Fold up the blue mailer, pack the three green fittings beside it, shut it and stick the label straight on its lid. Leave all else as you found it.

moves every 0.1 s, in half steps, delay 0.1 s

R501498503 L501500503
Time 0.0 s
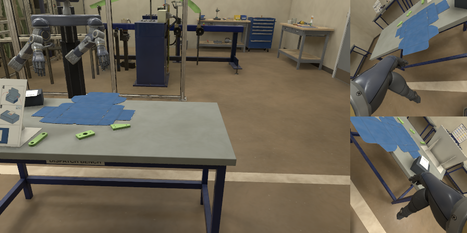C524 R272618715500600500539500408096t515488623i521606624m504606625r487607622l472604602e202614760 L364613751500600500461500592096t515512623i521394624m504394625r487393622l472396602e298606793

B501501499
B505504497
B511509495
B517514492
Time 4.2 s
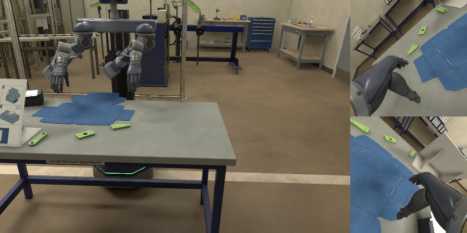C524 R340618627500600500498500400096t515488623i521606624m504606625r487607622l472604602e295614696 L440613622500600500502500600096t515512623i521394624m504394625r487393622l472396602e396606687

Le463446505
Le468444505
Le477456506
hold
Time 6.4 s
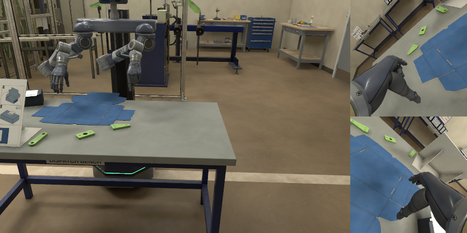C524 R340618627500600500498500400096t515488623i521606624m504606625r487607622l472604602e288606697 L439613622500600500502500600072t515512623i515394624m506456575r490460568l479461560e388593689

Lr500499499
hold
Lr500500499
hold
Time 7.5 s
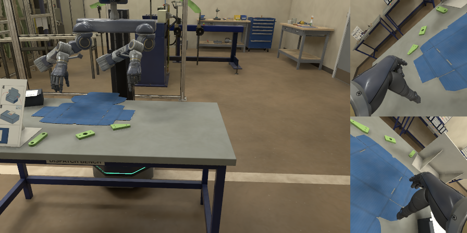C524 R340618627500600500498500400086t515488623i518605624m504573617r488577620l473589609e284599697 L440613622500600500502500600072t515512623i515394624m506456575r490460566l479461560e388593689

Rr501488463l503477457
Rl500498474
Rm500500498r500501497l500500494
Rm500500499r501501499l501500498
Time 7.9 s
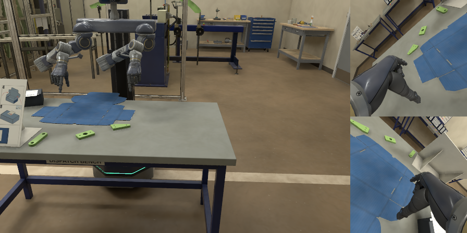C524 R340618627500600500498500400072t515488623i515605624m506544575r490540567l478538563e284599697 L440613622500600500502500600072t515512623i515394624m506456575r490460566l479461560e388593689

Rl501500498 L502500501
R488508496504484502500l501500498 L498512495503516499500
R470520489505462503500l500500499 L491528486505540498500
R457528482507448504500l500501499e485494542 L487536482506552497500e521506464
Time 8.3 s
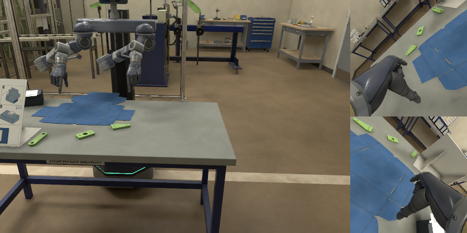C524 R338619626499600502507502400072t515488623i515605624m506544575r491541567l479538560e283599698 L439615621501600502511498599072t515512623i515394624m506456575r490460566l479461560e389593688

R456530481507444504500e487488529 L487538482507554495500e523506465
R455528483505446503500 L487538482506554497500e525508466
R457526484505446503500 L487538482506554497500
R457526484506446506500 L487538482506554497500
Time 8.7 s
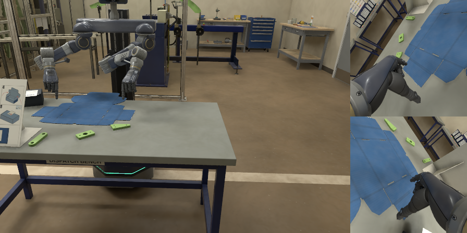C524 R328626622495600506546508411072t515488623i515605624m506544575r491541567l479539559e280597705 L436623616506600506550492586072t515512623i515394624m506456575r490460566l479461560e394595680

R457528484506444506500 L487540482506554497500
R457528484507444504500 L488538480506554497500
R457528484507446504500 L487538482506554497500e529506470
R470518489503462504500 L490526488505538498500
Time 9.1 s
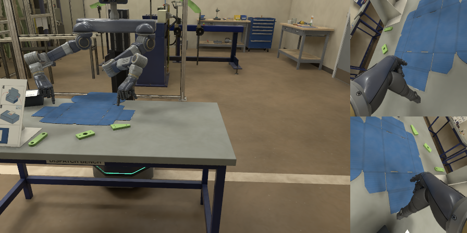C524 R318633618489599509577514438072t515488623i515605624m506544575r491541567l479539559e280595701 L433632612512599508580486558072t515512623i515394624m506456575r490460566l479461560e401598674

R490506497501484503500 L497508496502516501500
R501498503
L503498504
hold
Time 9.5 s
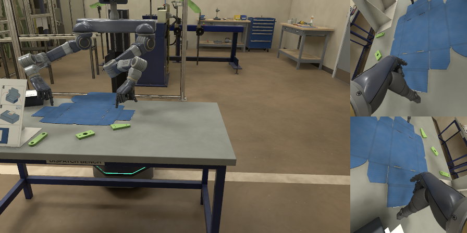C524 R315634617487599508584515448072t515488623i515605624m506544575r491541567l479539559e281594697 L432634611513599508587485548072t515512623i515394624m506456575r490460566l479461560e403599671

hold
hold
hold
hold
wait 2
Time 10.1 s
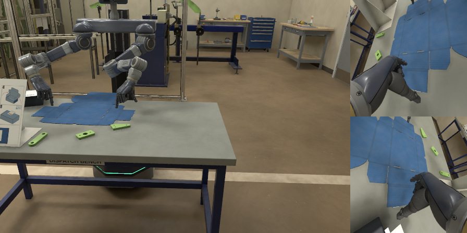C524 R315634617487599508584516448072t515488623i515605624m506544575r491541567l479539559e281594697 L432634611513599508586485548072t515512623i515394624m506456575r490460566l479461560e403599671

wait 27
L504498502e519530503
Le537554506
Le545560508
L501500503500500500500e548554507
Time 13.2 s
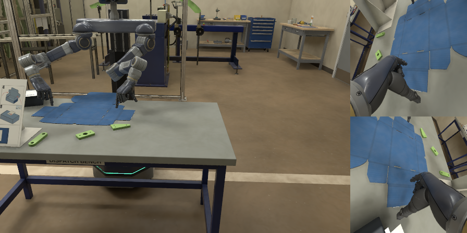C524 R315634617487599508584516448072t515488623i515605624m506544575r491541567l479539559e281594697 L432634611513599508586484548072t515512623i515394624m506456575r490460566l479461560e407604672

Le551548507
Le552542505
Le554538504
Le554534504
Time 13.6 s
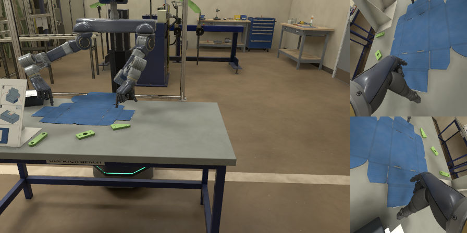C524 R315634617487599508584516448072t515488623i515605624m506544575r491541567l479539559e281594697 L432634611514599508586484548072t515512623i515394624m506456575r490460566l479461560e418615674

Le554530504
Le555526502
Le554522501
hold
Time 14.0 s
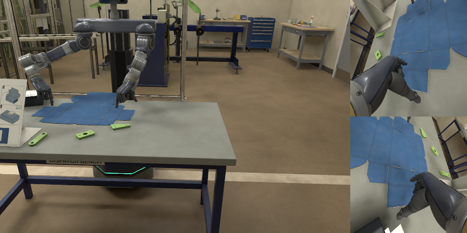C524 R315634617487599508584516448072t515488623i515605624m506544575r491541567l479539559e281594697 L432634611514599508586484548072t515512623i515394624m506456575r490460566l479461560e429622675

Le513504500
hold
hold
hold
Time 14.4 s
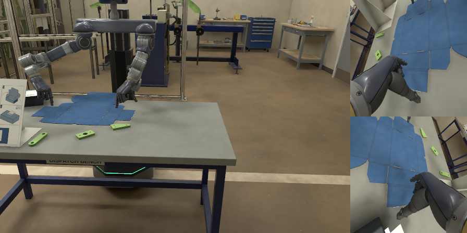C524 R315634617487599508584516448072t515488623i515605624m506544575r491541567l479539559e281594697 L432634611514599508586484548072t515512623i515394624m506456575r490460566l479461560e434624675

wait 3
L503496499498500499500
L503492495496500500500e512500495
L503488490494500499500e520500492
L503484486493500501500e528500490
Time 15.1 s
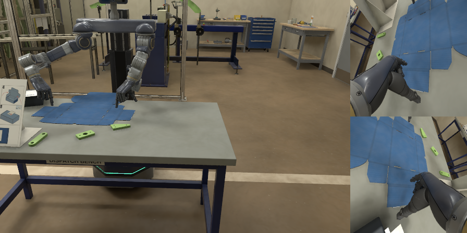C524 R315634617487599508584516448072t515488623i515605624m506544575r491541567l479539559e281594697 L432633610514599506586485549072t515512623i515394624m506456575r490460566l479461560e435624675

L502480483491500500500e533500488
L502478483491500500500e540500489
L502480483491500500500e546498490
L502484488491500500500e552498491
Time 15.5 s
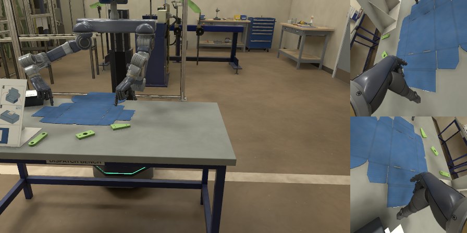C524 R315634617487599508584516448072t515488623i515605624m506544575r491541567l479539559e281594697 L432629606515599500586487549072t515512623i515394624m506456575r490460566l479461560e442624673

L500490491e557500494
L499496497497500501500e558498497
L499504502500502500500e558496501
L498510508502502501500e557496503
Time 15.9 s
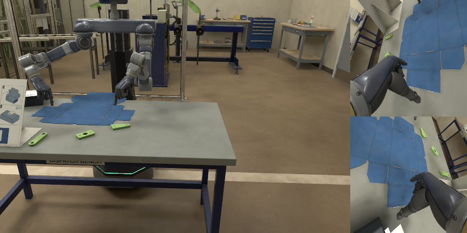C524 R315634617487599508584516448072t515488623i515605624m506544575r491541567l479539559e281594697 L432628603515599496586488549072t515512623i515394624m506456575r490460566l479461560e454624672

L500516513506500501500e555498507
L502522517508500502500e550496508
L501524519508500502500e546496511
L502524522508500502500e540498510
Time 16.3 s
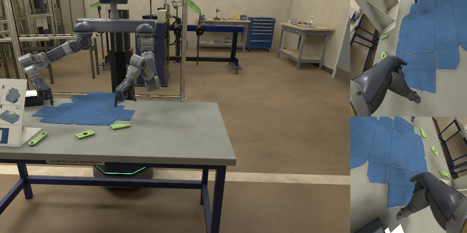C524 R315634617487599508584516448072t515488623i515605624m506544575r491541567l479539559e281594697 L432632606515599501587486548072t515512623i515394624m506456575r490460566l479461560e466623673

L501520519508498502500e532498508
L503516515508498502500e523496508
L503512511e513496505
L501506507502500501500e508498502
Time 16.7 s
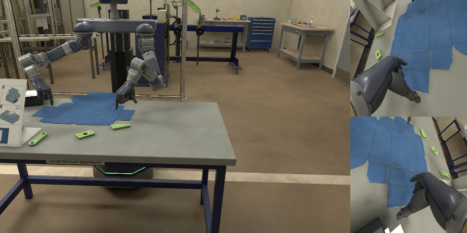C524 R315634617487599508584516448072t515488623i515605624m506544575r491541567l479539559e281594697 L432636610514599507586484548072t515512623i515394624m506456575r490460566l479461560e473622675

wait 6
L501498503
hold
hold
hold
hold
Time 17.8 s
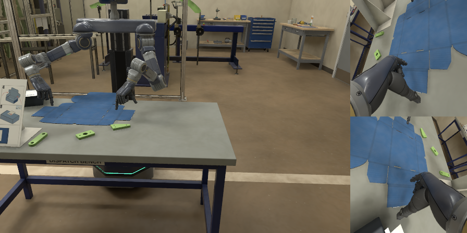C524 R315634617487599508584516448072t515488623i515605624m506544575r491541567l479539559e281594697 L432637610514599507586484548072t515512623i515394624m506456575r490460566l479461560e474622676

Le511494497
Le532482495
Le548470494
Le554464492
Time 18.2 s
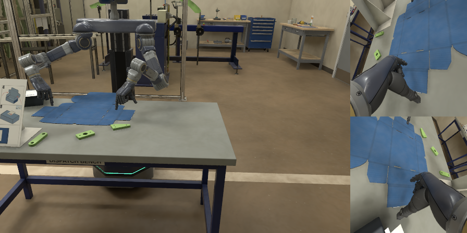C524 R315634617487599508584516448072t515488623i515605624m506544575r491541567l479539559e281594697 L431637610514599507586484548072t515512623i515394624m506456575r490460566l479461560e477621676

Le554460492
Le552456491
Le550450490
Le549446490
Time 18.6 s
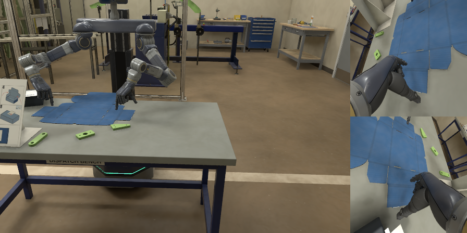C524 R315634617487599508584516448072t515488623i515605624m506544575r491541567l479539559e281594697 L432637610514599507586484548072t515512623i515394624m506456575r490460566l479461560e489612674

Le544442489
Le540438489
Le533438488
hold
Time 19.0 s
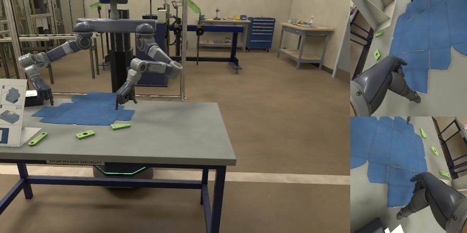C524 R315634617487599508584516448072t515488623i515605624m506544575r491541567l479539559e281594697 L432637610514599507586484548072t515512623i515394624m506456575r490460566l479461560e499600672

hold
L501500503
hold
hold
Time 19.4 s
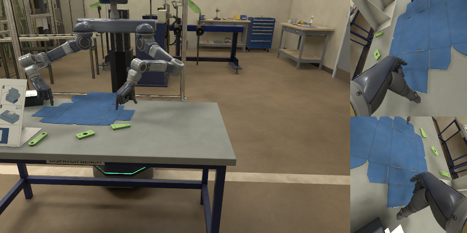C524 R315634617487599508584516448072t515488623i515605624m506544575r491541567l479539559e281594697 L432637610514599507586484548072t515512623i515394624m506456575r490460566l479461560e501595672

hold
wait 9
R500538500 L501528503e499506502
R500572500500498500500e512528504 L501554503502500501500
R499554502 L501542503
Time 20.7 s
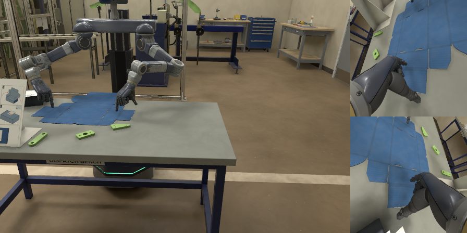C524 R315640617487599508584516448072t515488623i515605624m506544575r491541566l479539559e282595698 L432641611514599508586484548072t515512623i515394624m506456575r490460566l479461560e501596672

R503516504 L505514503
R523508512 L526506516501502498500
R547506518501498503500 L549506528501504498500
R559506525503494504500i503500500 L561504535501506498500
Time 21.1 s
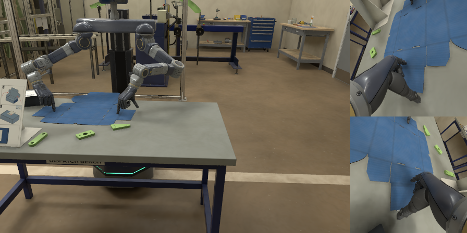C524 R318644618488599507584514448072t515488623i513606623m506544575r491541566l479539559e283599699 L435644613513599507587485547074t515512623i515391622m506456575r490460566l479461560e502599675

R562506528 L564504538501506498500i500505502
R561506530504496502500i504499501e504506497 L564504538502506496500i500506502
R556506527504496502500e503502495 L558502535502506496500i501507503
R534506518i504498501 L537504524
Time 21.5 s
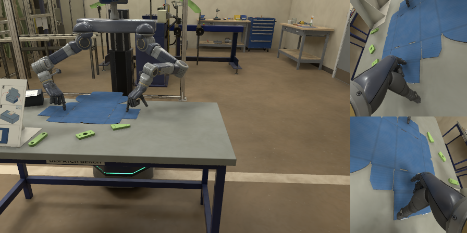C524 R330644623488599507586514450073t515488623i514607623m506544575r491541566l479539559e284601700 L448644620513599506589486544074t515512623i515391622m506456575r490460566l479461560e509601686

R514506507 L515504510i501508503
R503506504i503497501
Ri503497501 Li501508503
R502506505503498504500i503496502 Li501509503
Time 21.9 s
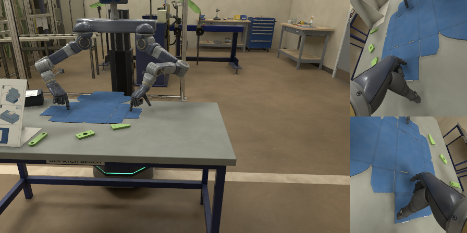C524 R333644624488599507586514450072t515488623i515607623m506544575r491541566l479539559e284601700 L450644622513599506589486543073t515512623i515392623m506456575r490460566l479461560e511601690

Ri503494502
Ri503492503 Li501509503
Ri503491503
Ri503490503 Li501509503
Ri503489503 Li501510503
R499506506i503489503
Ri503488503
Ri503487503 Li501510503
hold
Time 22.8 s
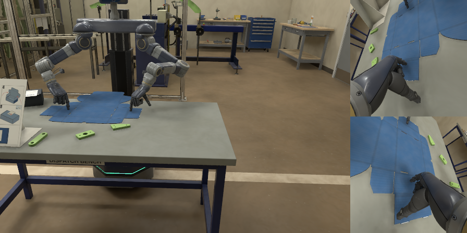C524 R334644624488599506586513451070t515488623i516603624m506544575r491541566l479539559e284602700 L450644622512599506589486543072t515512623i515394623m506456575r490460566l479461560e511601690

Li501510503
hold
Ri502489503
Li501510503
hold
Li501510503
hold
Li501510503
Li501511503
Ri501490502
Li501512503
Li501512503
Li501512503
Li501512503
Li501512503
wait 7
R511508513 L521508511
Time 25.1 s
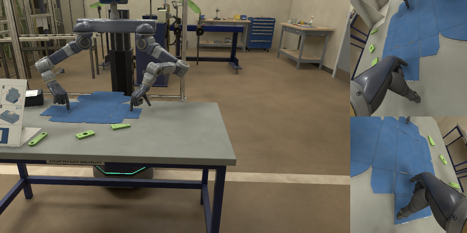C524 R334643624488599506586513451070t515488623i516602625m506544575r491541566l479539559e284602700 L450644622512599506589487543070t515512623i515397625m506456575r490460566l479461560e511601690

R526508519 L535508519
R537508524 L542508522e514494525
R540510523 L543508521e514492525
R536510521 L543508518e512494524
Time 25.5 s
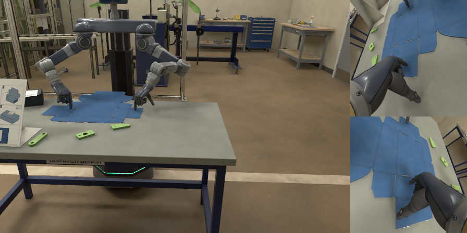C524 R340643627488599506586513450066t515488623i514595626m506544575r491541566l479539559e285602700 L456644625512599506589487543070t515512623i516398625m506456575r490460566l479461560e512601695

R534510521 L538508518
R523510517i503498501 L527508512
Ri503499501
Ri503500501 L505506503i500510502
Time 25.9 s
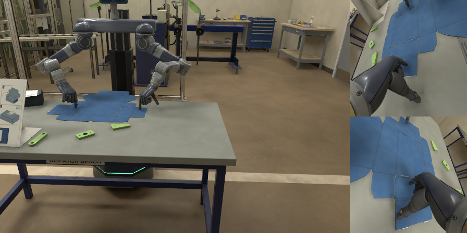C524 R345643630488599506586513450065t515488623i514593627m506544575r491541566l479539559e285604700 L462644627512599506589487543070t515512623i516398625m506456575r490460566l479461560e514601700

Ri504501500
Ri504502500
Ri504503499 Li500510502
Ri504504499
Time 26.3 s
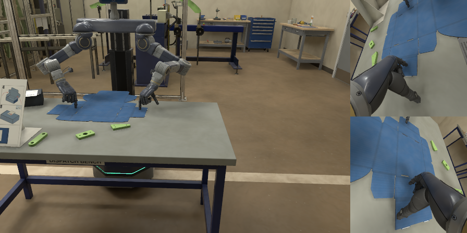C524 R345643629488599506586513450065t515488623i515593627m506544575r491541566l479539559e285604700 L462643627512599506589487543070t515512623i516399625m506456575r490460566l479461560e514601700

Ri504505499 Li499510502
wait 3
Ri503502500
hold
Li500509502
Ri503501500
Ri502501500
Li501509502
hold
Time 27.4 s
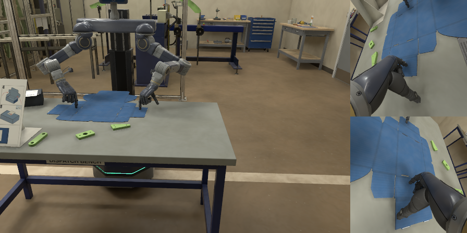C524 R345643630488599506586513450066t515488623i516595626m506544575r491541566l479539559e285604700 L462643627512599506589487543070t515512623i515399625m506456575r490460566l479461560e514601700

Ri502501501
Ri502500501
hold
Ri502501500
Ri502502499
Ri502503499
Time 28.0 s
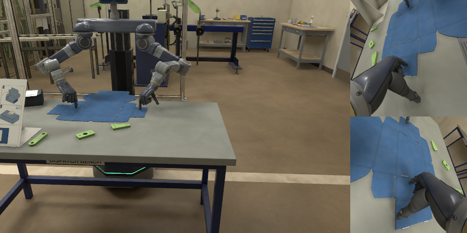C524 R345643630488599506586513451066t515488623i516594627m506544575r491541566l479539559e285604700 L462643627512599506589487543070t515512623i516399625m506456575r490460566l479461560e514601700

Ri502504499
hold
hold
hold
R503510504i502503500
hold
Li500510502
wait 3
Ri502504499
hold
hold
R507492474503482499500 L501474516502506501500t500494502i500513502
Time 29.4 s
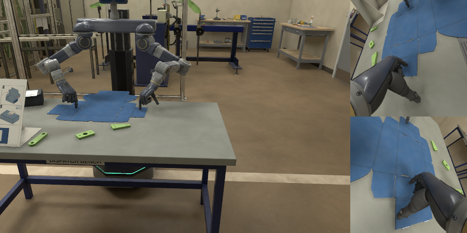C524 R345643630488599506586513451066t515488623i516595626m506544575r491541566l479539559e285604700 L462643627512599506589487543069t515512623i515399625m506456575r490460566l479461560e514601700

R512478443501466494500 L496446534503514506500t500488501i500515496
R518482415497454489500i499505499 L479454561501526519500i500507493
R518498403494448486500i498506499 L467482589501538528500t500490499i500506486e496526554
R515510417494454486500i498506499 L462496602500544534500t500491495i501507485e489538564
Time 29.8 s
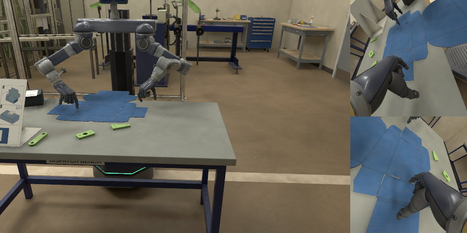C524 R348641615494600503597507476069t515488623i517601625m506544575r491541566l479539559e289600687 L459636637503600506595496530050t515501624i515416621m506456575r490460566l479461560e515601704

R510516442497468489500 L461500604499546536500t500489488i500503492e481542562
R504522471497482494500 L460500606501546537500t500488484i500502495e474542557
R500524491 L458500605501546537500t500491491i500502498e471538550
R499526502 L458502605501548537500t500494504i501510496m500500498r500500498l500500498e469534545
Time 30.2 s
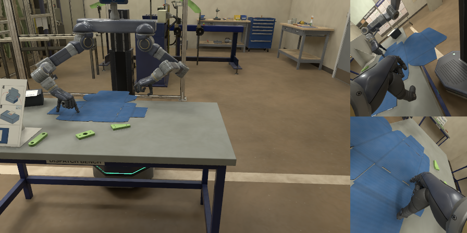C524 R351645604500600500600500496071t515488623i515604624m506544575r491541566l479539559e298598673 L449636659479597508598521496032t516486611i516422609m506456575r490460566l479461560e512610718

R499526502 L458504600501546537500t500501501i500500499m500500499r500499500l501500500e479520539
R497526501i500502499 L465522583502540530500t500499498i500502500e497498530
Ri500503499 L472544562501530523500t500500493i499496501m500500501r500500501l500500501e513482518
Rt500502501 L479572536501518514500t500500495e520476501
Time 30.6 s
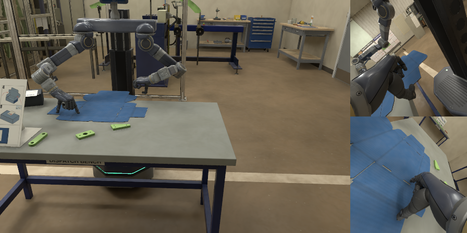C524 R351646604501600499600499496072t515486622i515603624m506544575r491541566l479539559e299599673 L441639679460590517584543467028t516483611i516425607m506456574r490459566l479461559e507614727

R496524503t500503501i500504499 L479586514e508494493
L446556503i500499500e490518481
Rt500503501 L410514502e479530471
Ri500504499 L428494503
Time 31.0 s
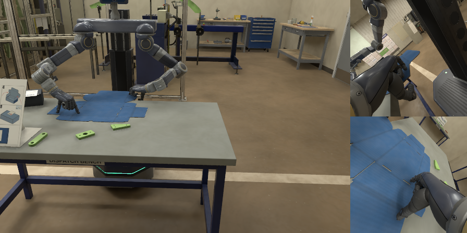C524 R351646604501600499600499496072t515487623i515604624m506544575r491541566l479539559e298599673 L431652682457588520580547463029t516484607i516423607m506456574r490460566l478461560e509613726

Rt500503501 L472496501
hold
Rt501503501
Rt502504501i499503499 L496498498
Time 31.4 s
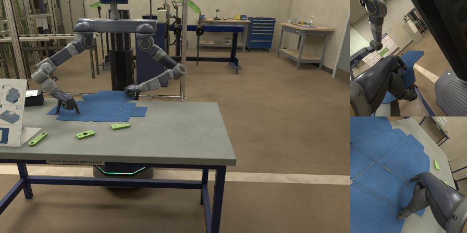C524 R351646604501600499600499496073t514487623i516605624m506544575r491541566l479539559e299599673 L425651683457588519580547463030t518484607i516423607m506456574r490460566l478461560e507615724

Lt497499499
L497478496500492500500
L495442493499474497500t497498499
Rt503505502 L494416486498460495500e531452539
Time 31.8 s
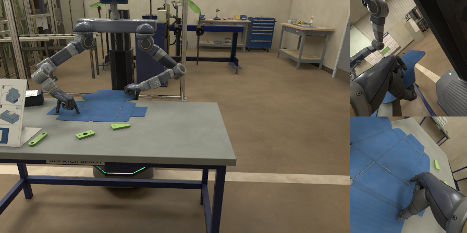C524 R351646604500600499600500497073t514486622i515605624m506544575r491541566l479539559e299599673 L425648682457588517582547468029t517484607i516423607m506456574r490460566l478461560e507615725

L495410479498454495500t498499500e549426531
Rt503505502i499503499 L497414471501452494500e539436525
L497418462502452492500t499500500e523460517
L498424452501454489500e523464492
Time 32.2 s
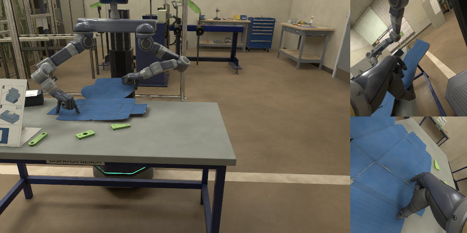C524 R350646604501600499600499497072t514488623i515606623m506544575r491541566l479539559e299598673 L424629677458591502591542498028t514483607i516423607m506456574r490460566l478461560e514603732

Rt503504501 L498430444501456485500t501500499e530454460
Rt503503501 L497436437503456481500e533446429
L497442428505458482500e527446406
Ri502501500 L498450422507458483500e520438395
